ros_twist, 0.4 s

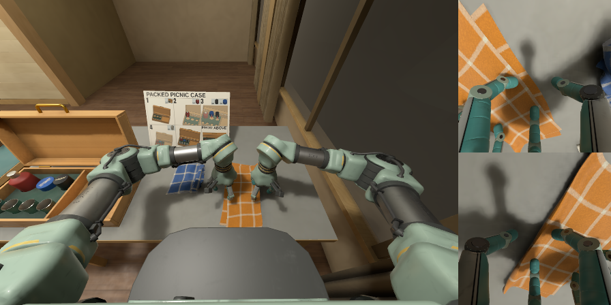R 436 -129 822, 0 2 -100, 10 99 2, 64, tips 0 -40 147, 35 20 147, -34 20 147. L 442 13 822, 0 -2 -100, 10 99 -2, 63, tips 0 40 147, 34 -20 147, -34 -20 147. Base. Head 0 46. Camera 107 -1 1390, 69 0 -72, -1 -100 0

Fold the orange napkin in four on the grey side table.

right_twist: {linear: {x: 0.000, y: 0.001, z: -0.010}, angular: {x: 0.00, y: 0.00, z: 0.00}}
right_gripper: {position: 0.064}
right_thumb: {thumb_x: 0.000, thumb_y: 0.000, thumb_z: 0.000}
right_index: {index_x: 0.000, index_y: 0.000, index_z: 0.000}
right_middle: {middle_x: 0.000, middle_y: 0.000, middle_z: 0.000}
left_twist: {linear: {x: -0.001, y: 0.001, z: -0.010}, angular: {x: 0.00, y: 0.00, z: 0.00}}
left_gripper: {position: 0.064}
left_thumb: {thumb_x: 0.000, thumb_y: 0.000, thumb_z: 0.000}
left_index: {index_x: 0.000, index_y: 0.000, index_z: 0.000}
left_middle: {middle_x: 0.000, middle_y: 0.000, middle_z: 0.000}
cmd_vel: {linear: {x: 0.000, y: 0.000}, angular: {z: 0.000}}
head: {pan: 0.00, tilt: 0.00}
